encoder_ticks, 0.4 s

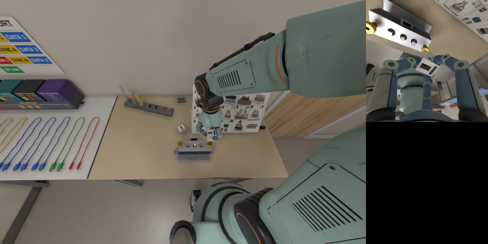R joints -21 5 128 -9 56 119, 288 84 208, -17 -17 -97, -1 -98 17, 34, tips 0 -24 145, 22 13 146, -23 13 146. Torso joints 318. Base. Head 0 58. Camera 37 210 705, 53 0 -85, 0 -100 0
1807,2107,3502,1949,2684,3397,34,0,-24,145,22,13,146,-23,13,146,318,0,0,2048,2047,2708

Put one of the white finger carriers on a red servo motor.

1745,2185,3497,1961,2637,3436,19,0,-17,143,7,7,140,-7,8,140,318,0,0,2048,2047,2707
